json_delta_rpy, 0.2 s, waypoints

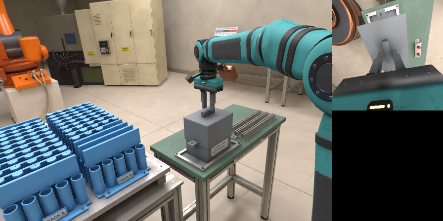R 457 -471 187, 0 0 -100, 92 -39 0, 30. Camera 211 358 536, 43 -82 -38, -90 -44 -8

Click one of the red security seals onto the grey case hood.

{"arm": {"position": {"x": 24.0, "y": -56.9, "z": 13.6}, "rotation": {"roll": 0.4, "pitch": 0.3, "yaw": 0.0}}}
